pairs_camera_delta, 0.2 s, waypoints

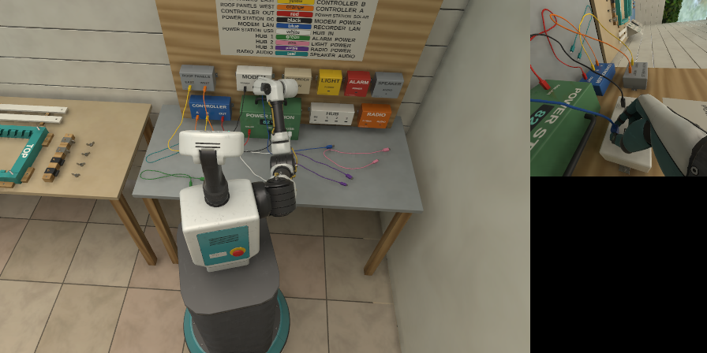R -12 -386 1625, 3 -20 98, -99 -11 1, 2, tips 14 34 125, 16 59 126, 7 45 63, -11 43 56, -22 42 51. Base. Camera 2168, 1 -60 -80

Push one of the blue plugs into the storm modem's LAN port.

position x=+1 y=-2 z=+1 rotation rx=+0.0 ry=+0.1 rz=+0.1 grip=-2 thumb thumb_x=+2 thumb_y=+19 thumb_z=-7 index index_x=+3 index_y=-18 index_z=-7 middle middle_x=+0 middle_y=+0 middle_z=-1 ring ring_x=+0 ring_y=+0 ring_z=+0 little little_x=+1 little_y=+0 little_z=+0
